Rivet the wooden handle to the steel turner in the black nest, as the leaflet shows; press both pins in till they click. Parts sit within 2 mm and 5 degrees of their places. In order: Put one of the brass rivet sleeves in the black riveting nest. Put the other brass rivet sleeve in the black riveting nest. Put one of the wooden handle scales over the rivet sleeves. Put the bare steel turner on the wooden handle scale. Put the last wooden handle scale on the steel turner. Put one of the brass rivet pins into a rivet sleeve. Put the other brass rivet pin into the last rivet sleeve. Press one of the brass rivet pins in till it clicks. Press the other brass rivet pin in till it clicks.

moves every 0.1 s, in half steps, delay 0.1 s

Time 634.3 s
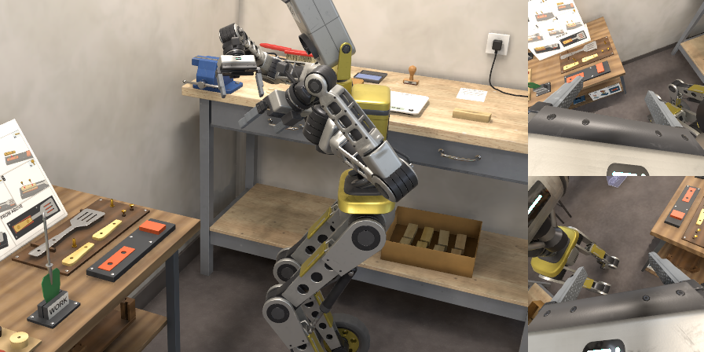C524 R489672776521568430406495467110e512676863 L501657669437568538572532561110e582674634

hold
B500500502
B501500508
B502500516
B503500524
B503500531
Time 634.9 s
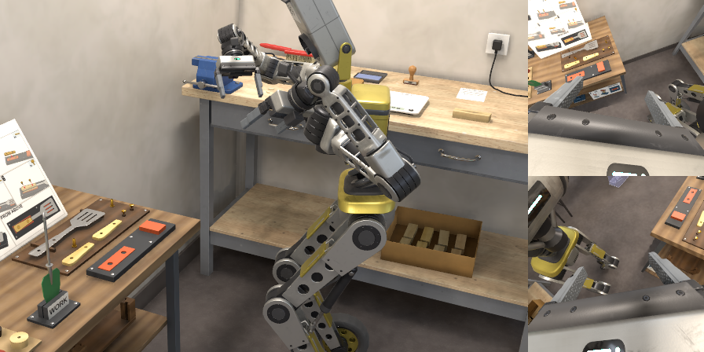C524 R488672774522568430407495465110e509676862 L503657667436568537571532563110e584674634

B504500539
L503500499 B505500546
R499500497 B506500553
B506501559
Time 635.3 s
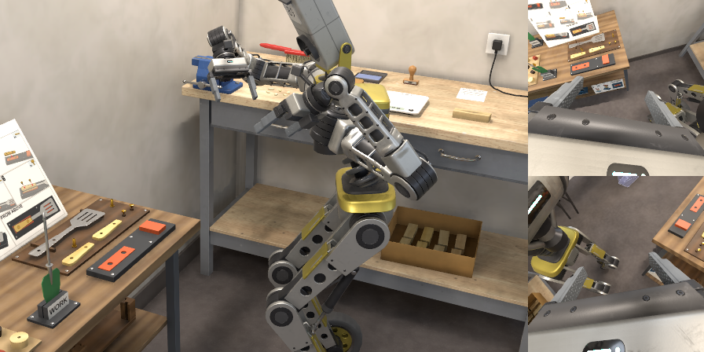C524 R484672766530568433411495455110e495676855 L511657661433568530563532570110e595674638

B507501564
B508501569
B508500574
B508500577
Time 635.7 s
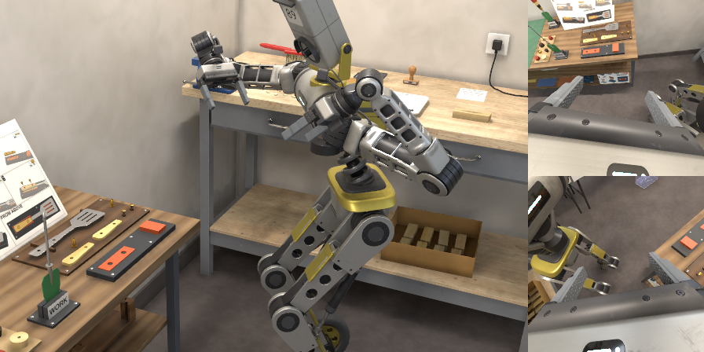C524 R480672750542568440421495439110e474676840 L526657653428568516549532581110e613674646

B509500580
B509501583
B509501584
L501500499 B509501585
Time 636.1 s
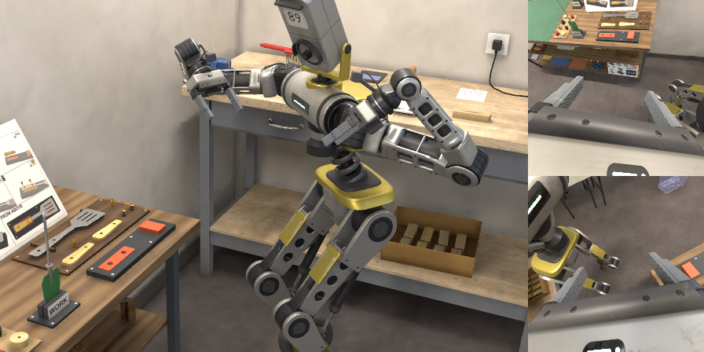C524 R478672731555568452438495422110e452676816 L546657647426568499528532590110e633674660

B509501585
B509501584
B509500582
B509500580
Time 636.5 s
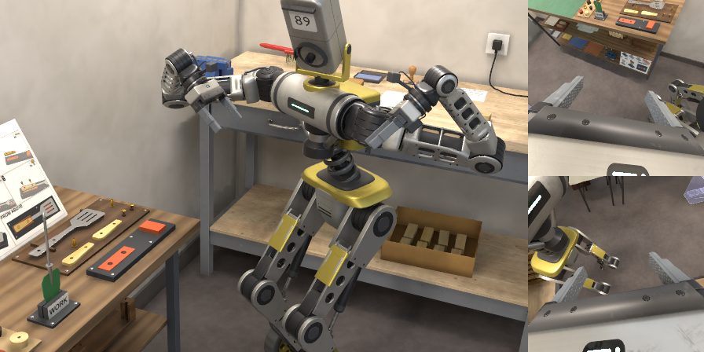C524 R482672710565568467460495409110e435676786 L569657645429568481505532595110e649674680

B509501577
B508501573
B507500568
B507500563
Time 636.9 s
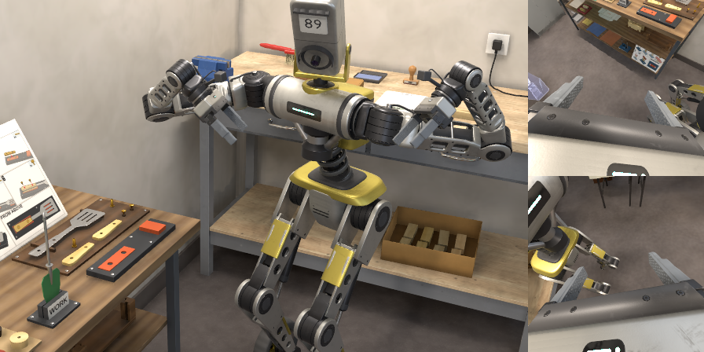C524 R490672692571568483482495402110e426676755 L590657649435568465483532593110e660674702

B506500558
B506501552
B505501545
L498500500 B504500537
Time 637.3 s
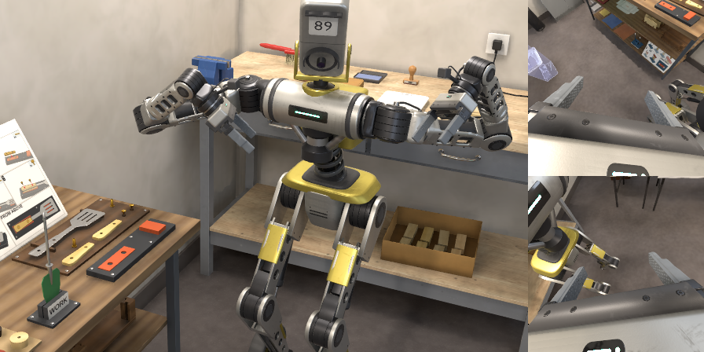C524 R499672680573568496499495400110e425676731 L604657655443568454467532589110e664674719

B503500530
R498500502 L498500500 B502500523
B502500515
B501500507
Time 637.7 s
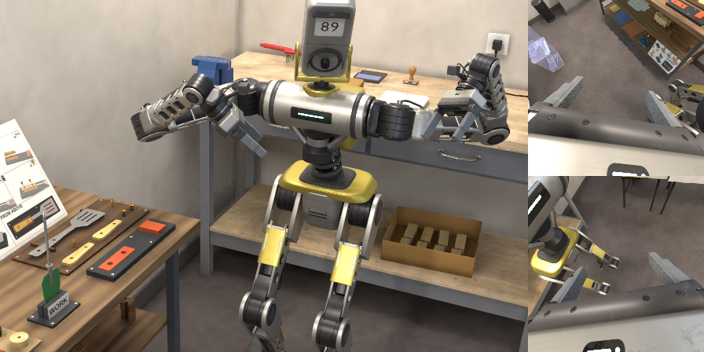C524 R505672674573568503509495401110e426676718 L612657660447568449459532585110e665674729

hold
hold
hold
E489501
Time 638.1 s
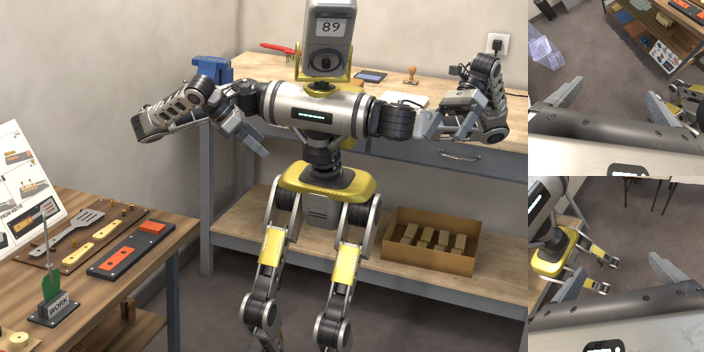C524 R505672674573568504510495401110e426676717 L612657660448568448458532585110e665674730

E465502
E433505
E401507
E374509
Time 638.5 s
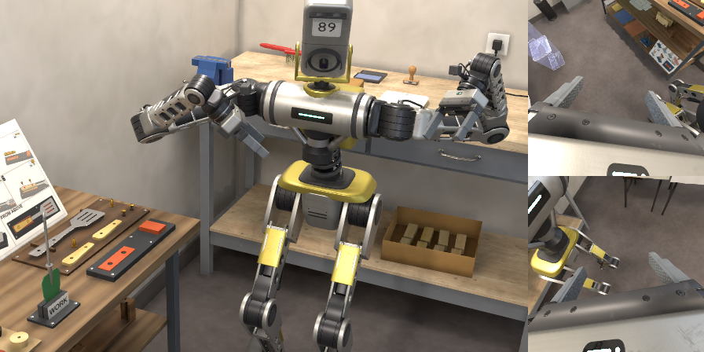C524 R505672674573568503510495401110e426676717 L612657660448568448458532585110e665674730

E356510
E347511
E350511
E364510
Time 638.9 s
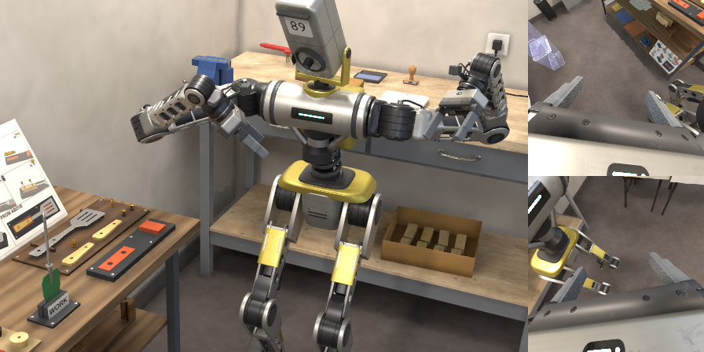C524 R505672674573568504510495401110e426676717 L612657660448568448458532585110e665674730

E388508
E420506
E454503
hold
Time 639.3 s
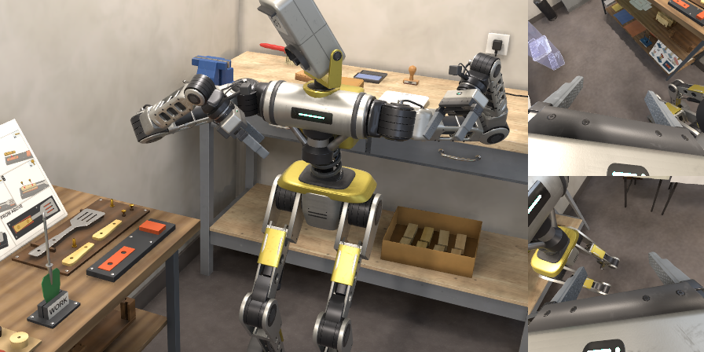C524 R505672674573568503510495401110e426676717 L612657660448568448458532585110e665674730

hold
hold
hold
hold
hold
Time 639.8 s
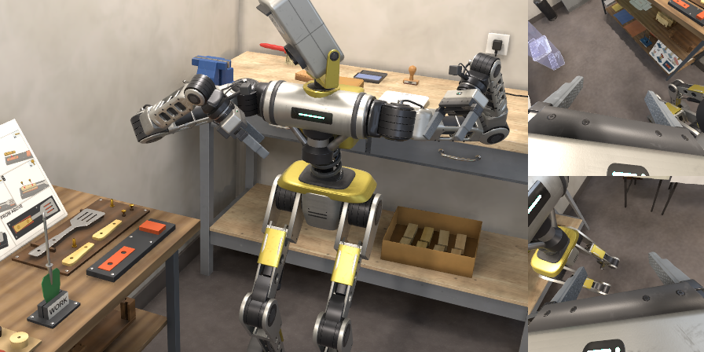C524 R505672674573568503510495401110e426676717 L612657660448568448457532585110e665674730

R482506499502506501460
R460516494503514503460
R430526489505524506460
R410534487505530506460
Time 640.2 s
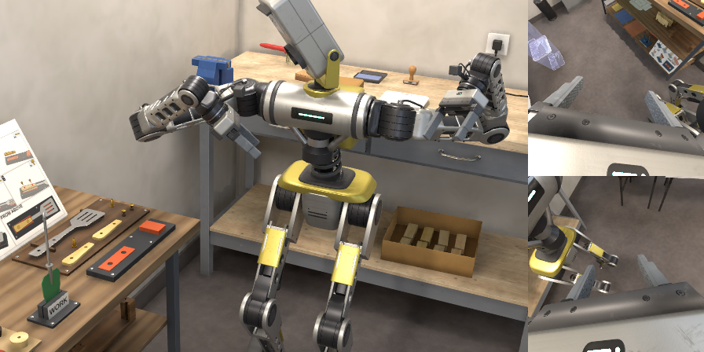C524 R499675673572569500503496400065e425677720 L612657660448568448458532585110e665674730

R397538488507534506500
R393540487508536509500
R394540485508538509500
R394540485506536508500
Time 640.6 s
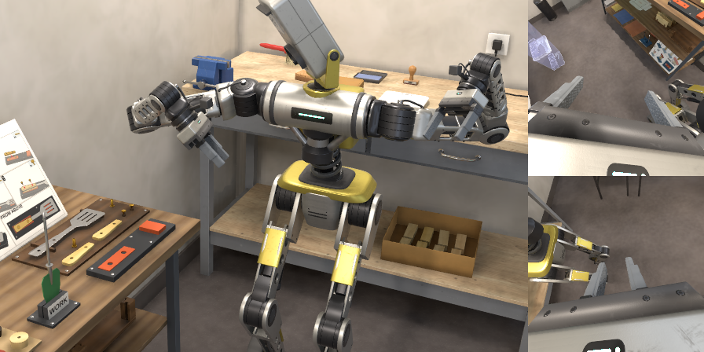C524 R477683670567573485477501403034e420677736 L612657660448568448458532585110e665674730

R394540485506536508500
R394540485506536508500
R393540487508536509500
R393540487508538509500
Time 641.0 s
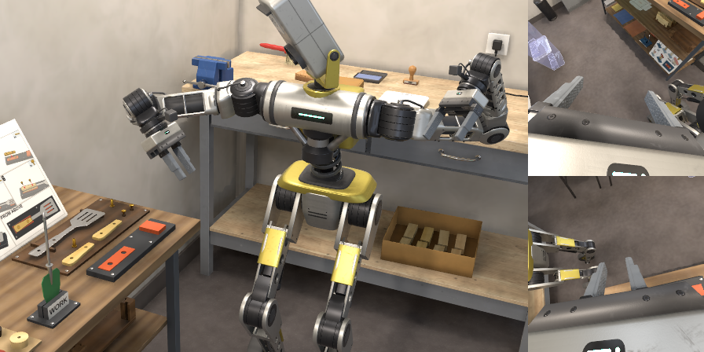C524 R455691667557577472452503412034e418676748 L612657660448568448458532585110e665674730

R394540485506538508500
R394540485506536508500
R394540485508536507500
R394540485508536509500
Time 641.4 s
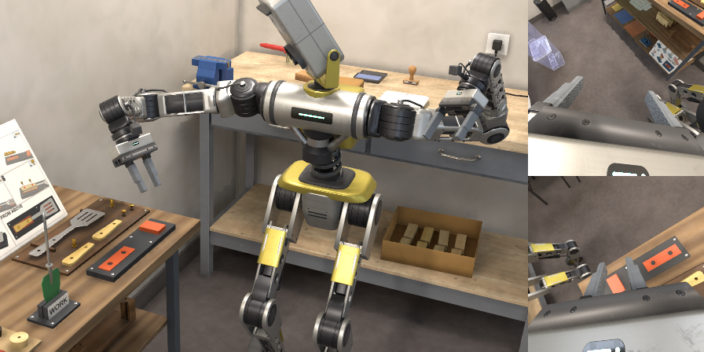C524 R432700664544582462430504429034e418675753 L612657660448568448457532585110e665674730

R394540485506536508500
R394540485506538508500
R396542485506538508500
R400546485506536508500
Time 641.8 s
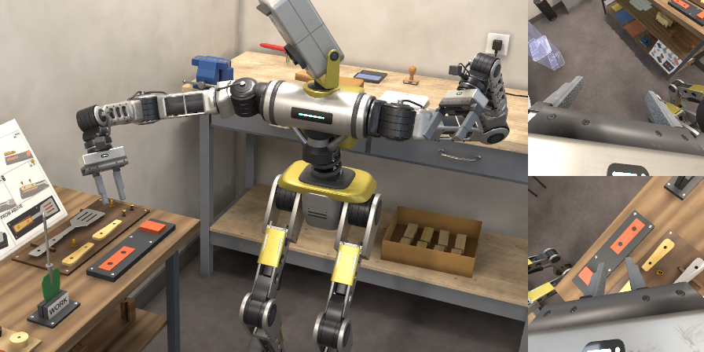C524 R409709661528586457413504450034e418676751 L612657660448568448458532585110e665674730

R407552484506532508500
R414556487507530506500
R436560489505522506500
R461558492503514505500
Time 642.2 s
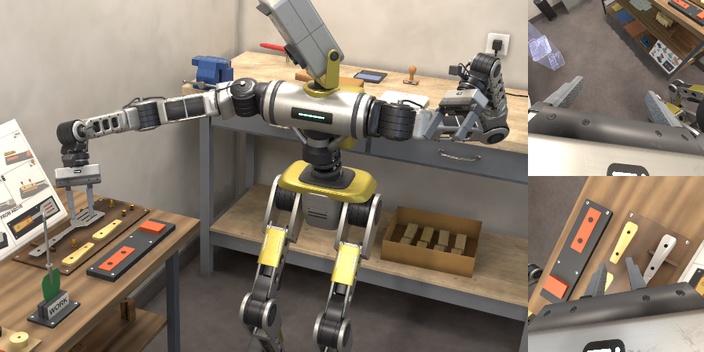C524 R389720658515589456404502472034e419679744 L612657660448568448457532585110e665674730

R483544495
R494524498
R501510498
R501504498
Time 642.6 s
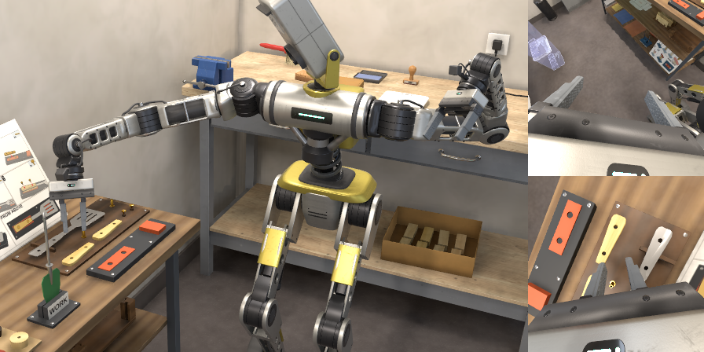C524 R386728658511589456403500475034e420682742 L612657660448568448457532585110e665674730

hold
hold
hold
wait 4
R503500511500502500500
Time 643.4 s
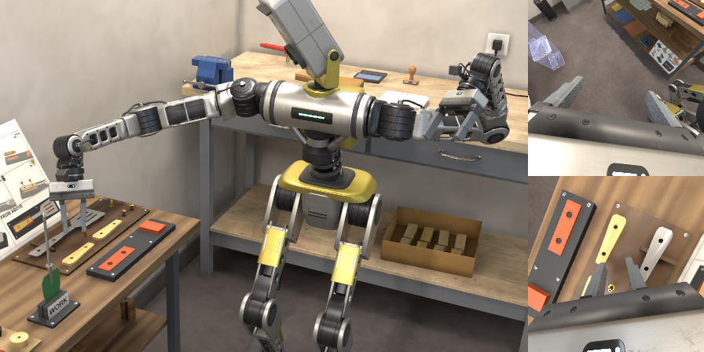C524 R386728657511589456403500475034e420682742 L612657660448568448458532585110e665674730

R505498526
R510496545500502500500
R513498554
R511502547
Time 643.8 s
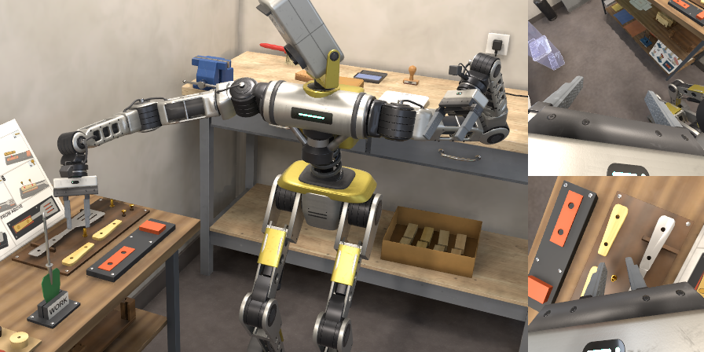C524 R387728664510589456403500477034e419681748 L612657660448568448458532585110e665674730

R509506534
R505508518
hold
R500504500502502501500
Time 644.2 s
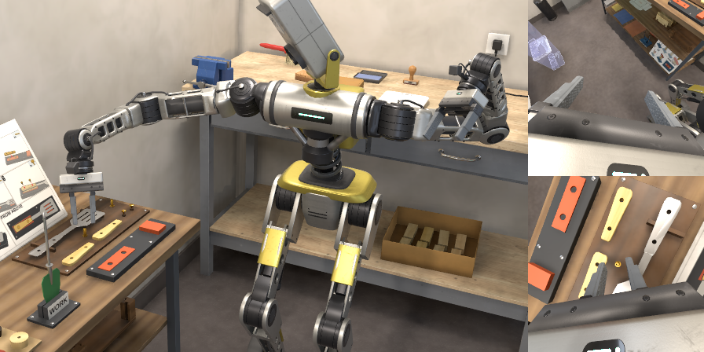C524 R389729670510589456403500477034e419678757 L612657660448568448458532585110e665674730

hold
R500500500500500500500
hold
hold
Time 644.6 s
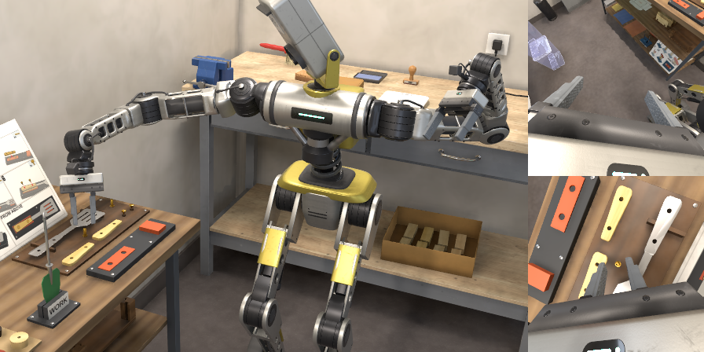C524 R389729670510589456403500477034e419679757 L612657660448568448458532585110e665674730

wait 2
R500510500
R500520500
R500524500
R498520499
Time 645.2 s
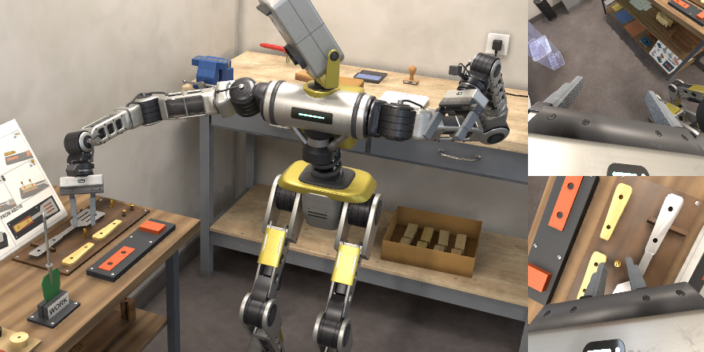C524 R389731670510589456403500477034e419679757 L612657660448568448457532585110e665674730

R500514500
R500510500e499496498
hold
hold
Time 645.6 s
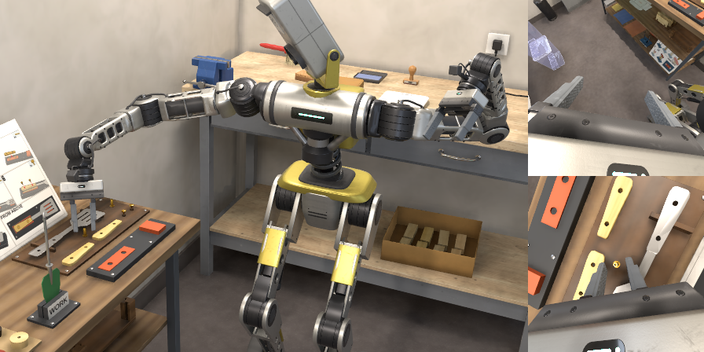C524 R389735670510589456403500477034e419680757 L612657660448568448458532585110e665674730

hold
R500500500500500500466
hold
hold
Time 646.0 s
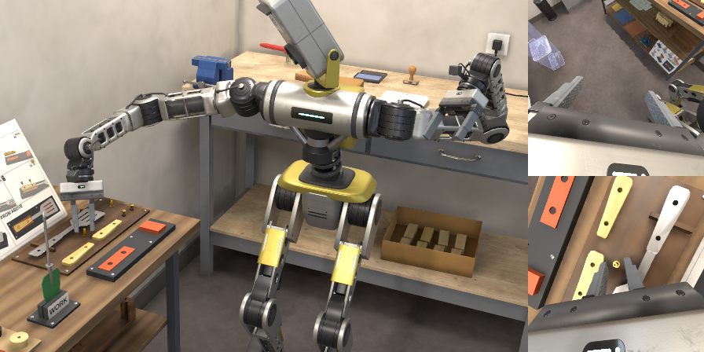C524 R389735670510589456403500477014e419679757 L612657660448568448457532585110e665674730

hold
R500490500
R500476500
R507460490500506500500
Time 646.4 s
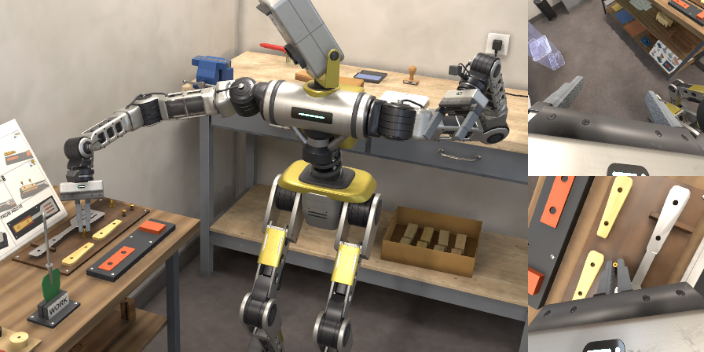C524 R389734670510589457403500477007e419679757 L612657660448568448457532585110e665674730

R519452470500516500500
R529456452500526500500
R537472440500534500500
R543486434500538500500
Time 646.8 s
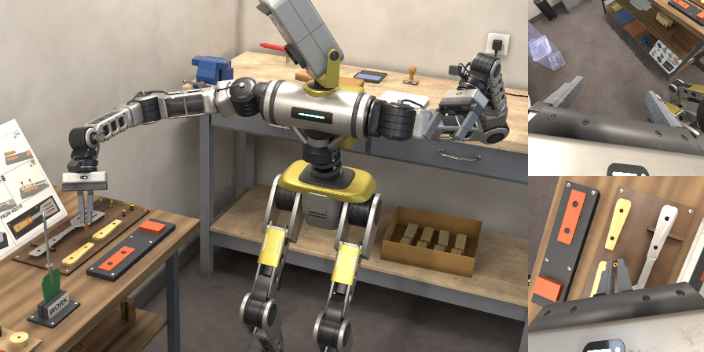C524 R392725665505589456401500488007e418678755 L612657660448568448457532585110e665674730

R544494432500538500500
R543498434500538500500
R541500433500538500500
R541502433500538500500
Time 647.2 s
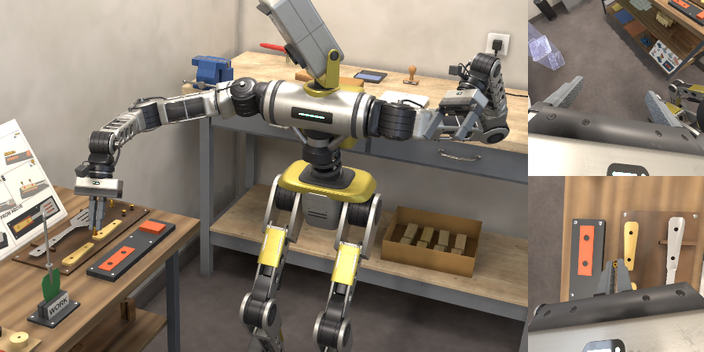C524 R401723651493589456401500516007e419680745 L612657660448568448457532585110e665674730

R543508434500538500500
R539518441500536500500
R531530451500530500500
R520534468500520500500
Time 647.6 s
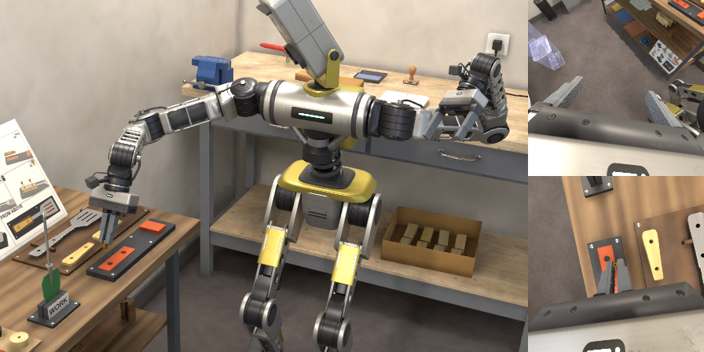C524 R410725637481590460409500542007e423684731 L612657660448568448457532585110e665674730

R508526486
R501514496
R500506500
hold
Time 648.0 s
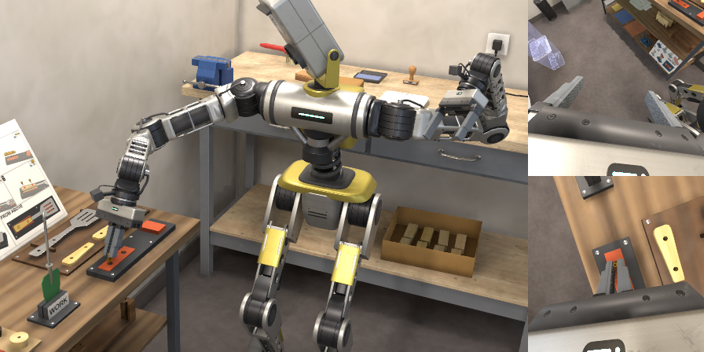C524 R412730632478589461413500550007e425687726 L612657660448568448458532585110e665674730

hold
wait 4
R502504501
R502506501
R500506500
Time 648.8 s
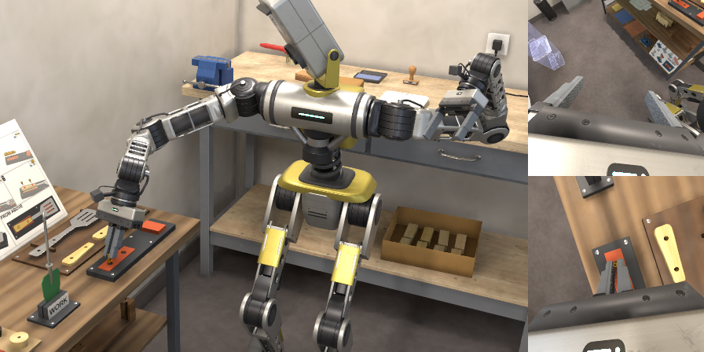C524 R413731632478589461413500550007e425687726 L612657660448568448457532585110e665674730

R500506500
R500508500
R500508500
R500506500
